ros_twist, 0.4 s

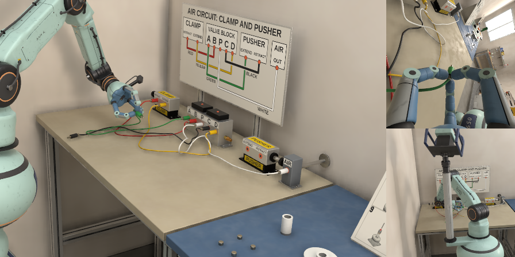R 451 64 110, 15 -91 -38, -83 -33 46, 8, tips 0 -13 132, 10 4 132, -11 5 131. Base. Camera -341 -1431 671, 53 78 -34, 83 -55 4

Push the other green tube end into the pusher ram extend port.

twist: {linear: {x: -0.099, y: -0.192, z: -0.021}, angular: {x: 0.04, y: 0.01, z: -0.21}}
gripper: {position: 0.000}
thumb: {thumb_x: 0.000, thumb_y: 0.000, thumb_z: 0.000}
index: {index_x: 0.000, index_y: 0.000, index_z: 0.000}
middle: {middle_x: 0.000, middle_y: 0.000, middle_z: 0.000}
cmd_vel: {linear: {x: 0.000, y: 0.000}, angular: {z: 0.000}}
